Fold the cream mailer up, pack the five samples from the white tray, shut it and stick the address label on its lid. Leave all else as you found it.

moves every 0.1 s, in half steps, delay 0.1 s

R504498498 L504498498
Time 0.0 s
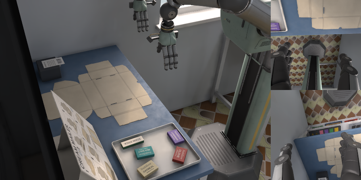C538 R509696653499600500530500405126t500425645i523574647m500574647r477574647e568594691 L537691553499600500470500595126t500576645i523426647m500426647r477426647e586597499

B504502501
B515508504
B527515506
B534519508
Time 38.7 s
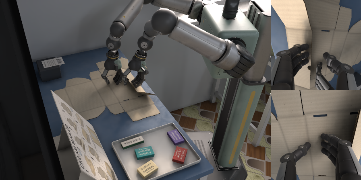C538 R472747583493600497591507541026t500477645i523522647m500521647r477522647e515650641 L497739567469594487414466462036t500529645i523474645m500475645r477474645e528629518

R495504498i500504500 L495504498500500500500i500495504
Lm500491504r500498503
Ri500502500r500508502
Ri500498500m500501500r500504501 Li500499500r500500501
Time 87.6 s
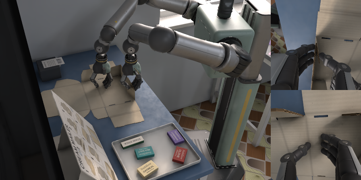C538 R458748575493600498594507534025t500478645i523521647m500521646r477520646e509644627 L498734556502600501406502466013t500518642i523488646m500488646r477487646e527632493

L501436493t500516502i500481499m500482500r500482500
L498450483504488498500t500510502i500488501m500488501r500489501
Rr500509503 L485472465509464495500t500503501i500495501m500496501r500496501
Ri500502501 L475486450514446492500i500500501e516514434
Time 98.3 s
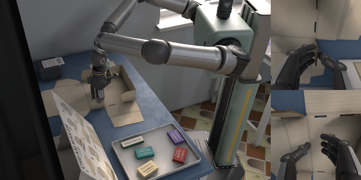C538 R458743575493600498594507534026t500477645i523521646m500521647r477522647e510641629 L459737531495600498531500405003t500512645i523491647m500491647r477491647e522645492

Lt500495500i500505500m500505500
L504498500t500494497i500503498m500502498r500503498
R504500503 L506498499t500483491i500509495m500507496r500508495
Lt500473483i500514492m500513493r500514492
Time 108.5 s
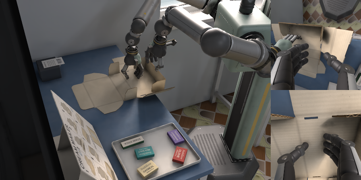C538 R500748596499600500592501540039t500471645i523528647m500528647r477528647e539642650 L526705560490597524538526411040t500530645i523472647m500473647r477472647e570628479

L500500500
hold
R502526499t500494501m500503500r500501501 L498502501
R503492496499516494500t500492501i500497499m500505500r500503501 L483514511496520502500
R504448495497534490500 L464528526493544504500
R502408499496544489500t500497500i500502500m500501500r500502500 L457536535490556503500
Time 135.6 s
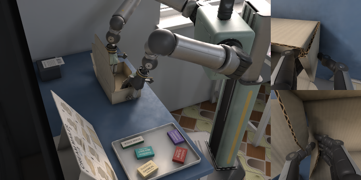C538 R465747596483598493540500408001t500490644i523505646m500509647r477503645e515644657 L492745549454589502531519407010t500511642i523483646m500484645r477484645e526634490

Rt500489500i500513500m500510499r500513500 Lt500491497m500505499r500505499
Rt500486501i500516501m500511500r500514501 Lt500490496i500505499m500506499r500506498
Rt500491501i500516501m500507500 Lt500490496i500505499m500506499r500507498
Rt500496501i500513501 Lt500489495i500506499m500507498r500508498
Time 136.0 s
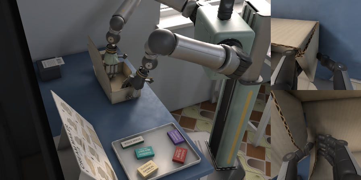C538 R466747596484598493540500408020t500480644i523516645m500518646r477514646e515644657 L492745549454589502531519407006t500509642i523485645m500485646r477485645e526634490

Ri500509501m500499500 Lt500488495m500507498
R504482500t500502500i500500501m500499500 Lt500487494i500506498m500508498r500508498
R509452504t500505498m500498499r500498499 Lt500486493i500506498m500508497r500509497
R513428507t500512496i500493499m500495498r500494498e519460510 Lt500485493i500507498m500509497r500510497
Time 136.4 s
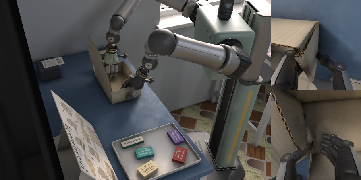C538 R466745597484598493540500408022t500479645i523524646m500519646r477518646e517642658 L492745549454589502531519407004t500508642i523486646m500486646r477486646e526634490

R515420506t500517493i500491497m500492497r500491497 Lt500484492i500508497r500510496
R516432484498500496500t500517493i500490497m500491497r500490497 Lm500510496r500511496
R519446447494500489500t500521489i500487496m500488496r500487496 L502500499t500483491i500510497m500511496
R520456421492498486500t500517492i500489497m500489497r500489497 Lt500482490i500510496r500512495
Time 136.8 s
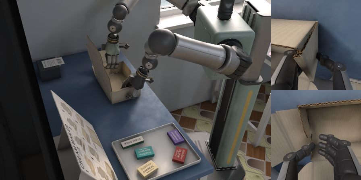C538 R469729595485599491540498408000t500494639i523514644m500511643r477509643e520634658 L492745549454589502531519407004t500508642i523486646m500487646r477487646e526634490

R522460411490498485500t500489507i500505503m500505503r500506503 Lt500481490m500512496
R524468410490498485500t500488508i500505504m500501503r500508505e485492447 Lt500480489i500511496r500513495
R527480412490500485500i500507504m500503502r500508504e484498445 Lt500481489i500510496
R530496409488500486500t500504499i500497500m500496499r500497500e480512447 Lt500482490r500512495
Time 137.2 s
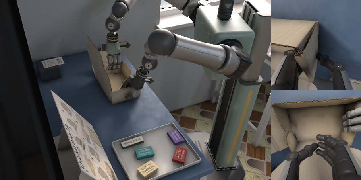C538 R474722576497599484541487410004t500491642i523513646m500513646r477509645e516632646 L492745549454589502531519407003t500508642i523486646m500487646r477487646e526634490

R532516412488498486500t500497502i500500501m500500501r500501501 Lm500511495
R535528413490498485500t500498501m500501500 Lt500483491i500509497m500511496
R535532413490498485500t500495502i500499501m500500501 Lr500511496
R527524433492498489500
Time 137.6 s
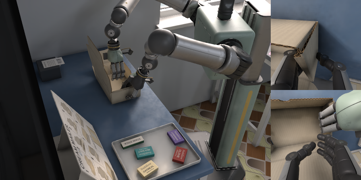C538 R481726556508597476539475411006t500489644i523512646m500513646r477510647e512639635 L492745549454589502531519407003t500508642i523486646m500487646r477487646e526634490

R517512468494500494500r500501500
Lt500486493i500508497m500509496r500510496
Lt500487494i500507498m500508497r500509497
hold
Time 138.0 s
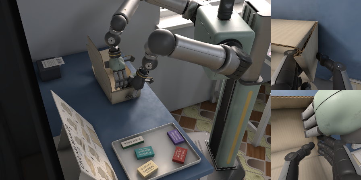C538 R484728550512596473538471412006t500487645i523511647m500512647r477511647e511641633 L492745549454589502531519407004t500508642i523486646m500487646r477487646e526634490

hold
hold
L504498498
Lt500488494i500506497
L504498498m500507497r500508496
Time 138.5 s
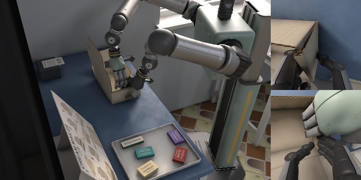C538 R483728550512596473538471412006t500487645i523511647m500511647r477511647e511641634 L492745549454589502531519407004t500508643i523486647m500487646r477487646e526634490

Lr500508497
L502498499t500489494i500506498
R503500501 Lt500488494m500508497
R504504500500498500500
R505510497500496500500
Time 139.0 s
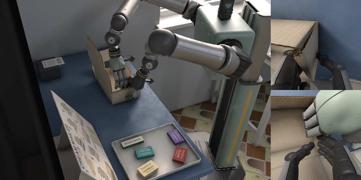C538 R484728550512596473538471412006t500487645i523511647m500511647r477511647e510641634 L493745548454589502531519407004t500508643i523486646m500486646r477487646e526634489

R507512496500494500500
R507512496
R504510500500498500500 L503500501
R503516501 L502502499
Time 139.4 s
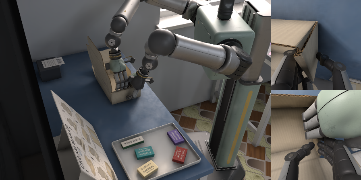C538 R484730549513596473541470414006t500487645i523511646m500511647r477511646e510642633 L493745548454589502531519407004t500508643i523486646m500486646r477487646e526634490

R504520503
R504524503r500501501 L500504500
R504530503503500501500 L500506500t500486493i500508497m500509497r500510496
R504534503 Lt500485492i500509497m500510496r500511496
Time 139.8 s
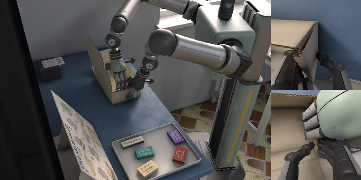C538 R484730549513595472542469414006t500487645i523511646m500511646r477510646e510643633 L493745548453588502531519407004t500508642i523486646m500486646r477487646e526635489

R502534504r500502502 L501506502
Ri500501502 Lt500489495i500507498m500508497r500508497
Ri500502502r500503502 L501502502t500496498i500502499m500503499r500503499
Rm500501502r500503503 L501500502t500501500i500499500m500499500r500499500
Ri500502503r500504503 L500498500
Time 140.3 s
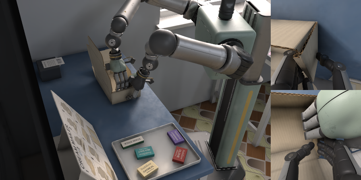C538 R484731549513595472542469415006t500487645i523511645m500511646r477510645e510643633 L493746548453588502531519407005t500508642i523485647m500486646r477486646e526635489

R502530504 L500496500t500501500i500499500m500499500r500499500
R504518503e500496488 Lt500501500i500499500m500499500r500499500
R503504501e502490487 Lt500503500i500497500m500497500r500497500
R504488500r500503502 Lt500510501i500494500m500494500r500494500
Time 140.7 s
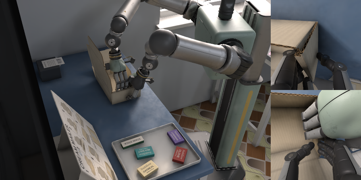C538 R484730549513595472542469414007t500487645i523512647m500512647r477512647e510642633 L492745548454589502531519407008t500510643i523484647m500484647r477484647e526635489

R504476500 Lt500517502i500491500m500491500r500491500
R504476500i500499499m500499499r500499499 Lt500514502i500493500m500493500r500493500
Li500496500m500496500
Rr500498498 Li500499500
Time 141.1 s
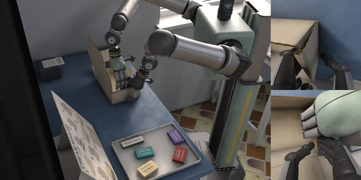C538 R485727549513596474542471414006t500487645i523512648m500511647r477513648e511640633 L492745548454589502531519407030t500524644i523476647m500476647r477477647e526634489

Rr500499499
hold
hold
R489482538t500496500i500504499m500504500r500503500
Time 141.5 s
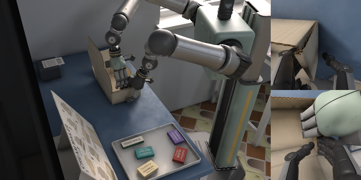C538 R484727549513596474542471414006t500487645i523511647m500511647r477511646e511640633 L492745548454589502531519407032t500526645i523475647m500476647r477476647e526634489

R476466577503500501500t500493500i500507499m500507500r500507500
R469460594504500503500t500490500i500510500m500510500r500510500
R470460596t500491500i500507499m500509500r500509500
R470460591503500501500t500493500i500505500e522472540
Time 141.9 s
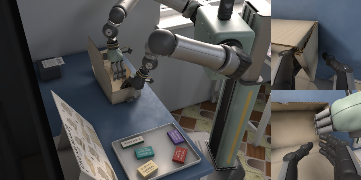C538 R479720565511596475542473413020t500481645i523519647m500518647r477518646e515635645 L492745548453588502531519407032t500526645i523475647m500476647r477475647e526634489

R467462591505500502500e523470533 Lt500499500i500502500m500502500r500502500
R467466593505500502500e521476530 L502498499t500495500i500505500m500505500r500505500
R468474592e517484527 L500496500t500492500i500505500r500508500
R467480593504502503500 Lt500496500i500505500m500505500r500505500
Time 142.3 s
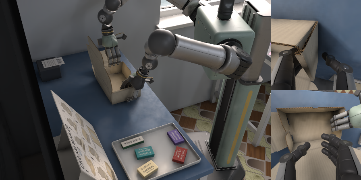C538 R472713585511597478542475413029t500476645i523523647m500523647r477523646e520630653 L492745548454589502531519407028t500524645i523478647m500478647r477478647e526634489

R466486596505502502500 L498494501t500496500i500505500m500505500r500505500
R466492596505500502500 L500496500t500496500i500505500m500505500r500504500
R466496596504500503500 Lt500493498i500503499m500503499r500504499
R465500594504500503500 Lt500499500i500501500m500501500r500501500
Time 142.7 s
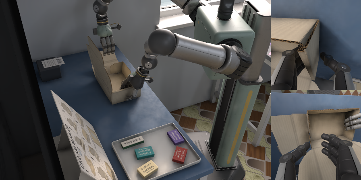C538 R463711606509598480542478412030t500475645i523523647m500523647r477523646e523628659 L492744549454589502531519407017t500519645i523483647m500484647r477484647e526634489

R464502597505500502500e501498497 Li500501500
R466504596505500502500 Lt500492498i500505499m500505499r500505499
R465504594505502502500 Lt500500501i500501500m500501500r500501500
R467512593504502503500 Lt500497499i500502499m500502499r500502499
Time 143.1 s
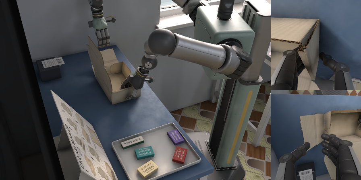C538 R455712628508598482542481411030t500475645i523523647m500523647r477523646e523629659 L492744549454589502531519407011t500515644i523486646m500486646r477486646e526634489

R468522588505500504500 Lt500502501i500499500m500499500r500499500
R474548573 Lt500502501r500499501
R482570551505500502500 Lm500499501
R492592527505500502500e475570509
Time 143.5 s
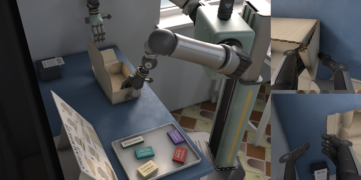C538 R448720646507599484542483411030t500475645i523523647m500523647r477523646e519636659 L492744549454589502531519407011t500515644i523486646m500486646r477486646e526634489

R499592507505500504500e482566517
R503558501e490542510
hold
hold
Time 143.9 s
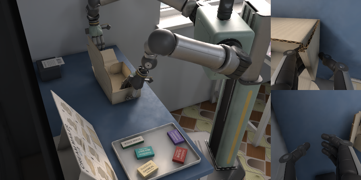C538 R447736648506599487542486410030t500475645i523523647m500523647r477523646e517645662 L492745549454589502531519407013t500516645i523486646m500485647r477486647e526634489

R504496495
hold
hold
hold
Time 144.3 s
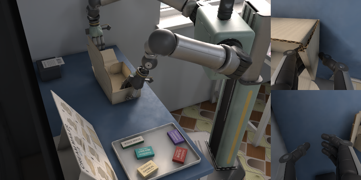C538 R447735648505599487542486410030t500475645i523523647m500523647r477523646e518645663 L492744549454589502531519407013t500516645i523486646m500485647r477486647e526634489

hold
R504496498
R505496497
hold
hold
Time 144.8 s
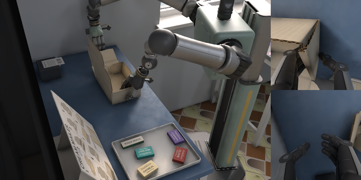C538 R448735648505599487542486410030t500475645i523523647m500523647r477523646e518645663 L492744549454589502531519407013t500516645i523486646m500485647r477486647e526634489

hold
R512494475499500498500
R523492454
R527492444497500499500
R526490447495500498500t500498500i500502500m500502500r500502500
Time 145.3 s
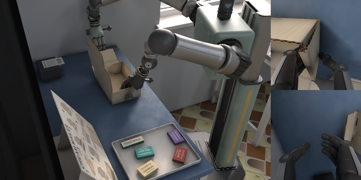C538 R450734641506599486542485410030t500475645i523523647m500523647r477523646e519644664 L492745549454589502531519407013t500516645i523486646m500485647r477486647e526634489

R523480455491500496500t500497500i500503500m500503500r500504500
R520468462487500493500t500498500m500502500r500503500
R518462465485500492500t500496500i500505500m500504500r500505500
R518462465485500492500t500498500i500502500m500502500r500502500
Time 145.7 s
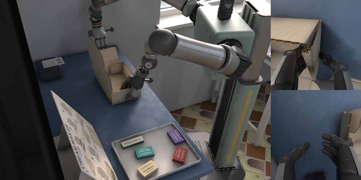C538 R455729632510597479541477412034t500473645i523525647m500525647r477525646e520642665 L492744549454589502531519407014t500517645i523486646m500485647r477486647e526634489

R518474463485500492500t500495500i500504500m500505500r500506500
R521486459485500492500t500498500i500501500m500502500r500503500 Lt500499500
R523490458482500492500t500495500i500504500m500505500r500507500
R522492456479500491500t500498500i500501500m500501500r500504500
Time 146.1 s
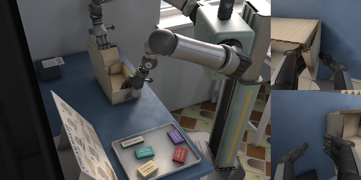C538 R458725624515593468539464415041t500470645i523529647m500529647r477529646e521643667 L492744549454589502531519407014t500517645i523486646m500485647r477486647e526634489

R523502455478500489500t500495500i500505500m500504500r500507500
R524512457475500488500t500498500i500502500m500501500r500504500
R521516459474500489500t500495500i500505500m500505500r500507500
R522520456475500488500t500498500i500502500m500502500r500504500
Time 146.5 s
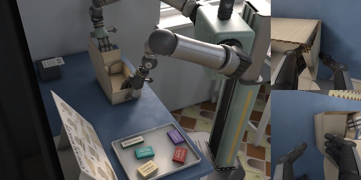C538 R463726615522585452536447423048t500466645i523532647m500532647r477534646e520649669 L492744549454589502531519407013t500516645i523486646m500485647r477486647e526634489

R526528447478500489500t500495500i500505500m500505500r500507500
R530534443485500492500t500498500i500502500m500502500r500504500 Lt500499499
R527530449510500506500t500495500i500505500m500505500r500508501e499512503
R521522459537500518500t500499500i500501500m500504500r500504501e495480487
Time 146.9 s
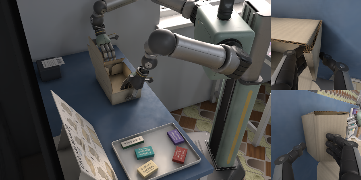C538 R468732604527577442532436430053t500463645i523536647m500533646r477539646e520656671 L492744549454589502531519407014t500517645i523486646m500485647r477486647e526634489

R513512474546498523500t500499500r500498500e489468472 Lt500497499
R508512486545498521500t500502500i500498500m500499500r500498500e486466462
R504512495543500520500i500498500m500498500r500495500e485466456
R504510495540500519500r500495500 Lt500497499
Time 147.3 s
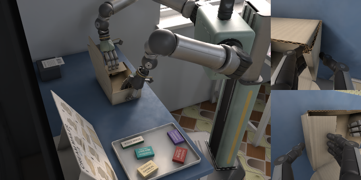C538 R470735600514594470540466415057t500462645i523537646m500537646r477540647e518648665 L492745548454589502531519407014t500517645i523486646m500485647r477486647e526634489

R503508496526500513500t500505500i500498500m500498500r500498500
Rt500505499i500497500m500498500
Ri500498500
Rt500498500r500498500
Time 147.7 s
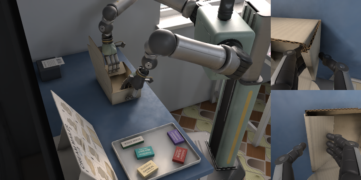C538 R470736599507598484542482411052t500466644i523536646m500536646r477537647e517646661 L492744548454589502531519407013t500516644i523486646m500485647r477486647e526634489

hold
Rt500497501m500499501
Lt500499500
hold
